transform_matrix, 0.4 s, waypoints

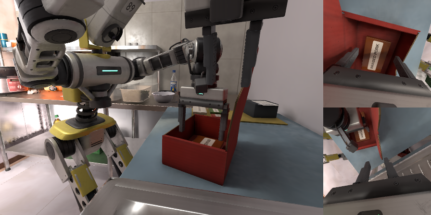R 586 -164 239, -1 26 -97, 100 3 0, 39. L 503 -25 84, 1 0 -100, -100 -3 -1, 100. Base. Camera 637 -424 249, -53 81 -24, 83 55 1
right matrix: -0.030 1.000 -0.009 0.586 0.965 0.031 0.262 -0.164 0.262 -0.001 -0.965 0.239; gripper: 0.039
left matrix: 0.027 -1.000 0.005 0.503 -1.000 -0.027 -0.002 -0.025 0.002 -0.005 -1.000 0.084; gripper: 0.100
base: 0.000 0.000 0.000

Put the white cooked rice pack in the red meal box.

right matrix: -0.024 1.000 -0.003 0.586 0.967 0.024 0.255 -0.164 0.255 0.003 -0.967 0.239
left matrix: 0.047 -0.999 -0.005 0.491 -0.999 -0.047 0.006 0.062 -0.006 0.005 -1.000 0.118
